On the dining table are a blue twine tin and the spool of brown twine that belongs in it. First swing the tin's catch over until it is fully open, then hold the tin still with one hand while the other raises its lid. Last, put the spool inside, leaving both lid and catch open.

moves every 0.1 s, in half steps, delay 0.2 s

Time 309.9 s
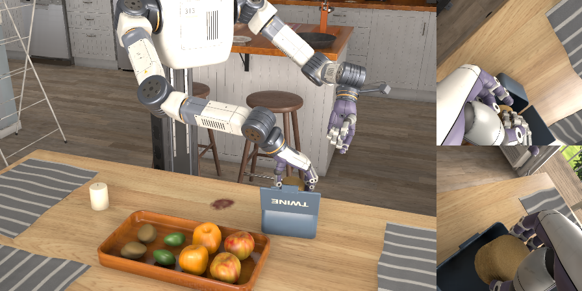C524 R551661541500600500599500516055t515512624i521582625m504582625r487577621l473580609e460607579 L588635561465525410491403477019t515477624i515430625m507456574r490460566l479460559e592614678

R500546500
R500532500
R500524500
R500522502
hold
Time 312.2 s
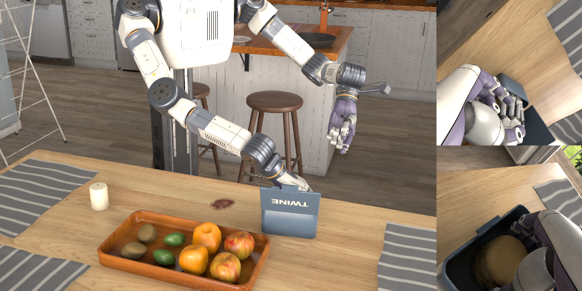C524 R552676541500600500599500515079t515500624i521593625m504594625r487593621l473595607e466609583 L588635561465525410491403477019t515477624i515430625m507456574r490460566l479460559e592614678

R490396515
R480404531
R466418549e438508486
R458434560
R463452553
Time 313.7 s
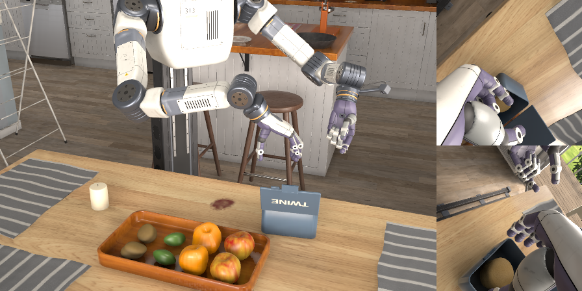C524 R542642556500600500599500515079t515500624i521593625m504594625r487593621l473595607e442609576 L588635561465525410491403477019t515477624i515430625m507456574r490460566l479460559e592614678

hold
hold
hold
hold
hold
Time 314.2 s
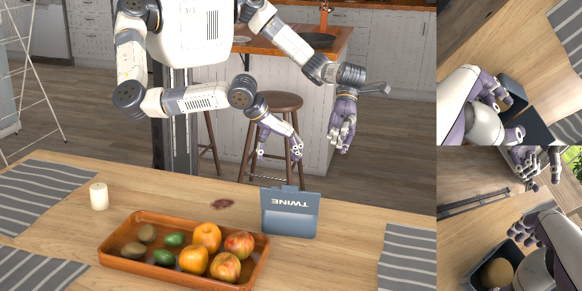C524 R542642556500600500599500516079t515500624i521593625m504594625r487593621l473595607e442609576 L588635561465525410491403477019t515477624i515430625m507456574r490460566l479460559e592614678

done
